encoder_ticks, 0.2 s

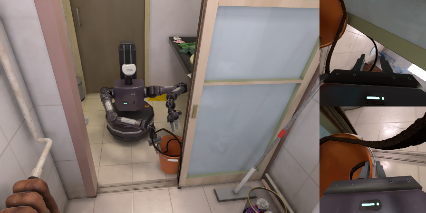R joints 70 -12 -79 59 -43 -49 -65, 601 235 242, 65 29 -71, 27 -95 -14, 20. L joints 140 71 -121 110 -55 -18 57, 622 349 511, 85 5 -52, 47 38 80, 45. Torso joints 31. Camera 1818 22 1556, -82 13 -56, 13 99 4
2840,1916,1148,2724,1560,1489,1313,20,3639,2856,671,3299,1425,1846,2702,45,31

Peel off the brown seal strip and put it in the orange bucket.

2840,1917,1144,2728,1566,1487,1314,15,3611,2938,665,3302,1554,1885,2611,45,31
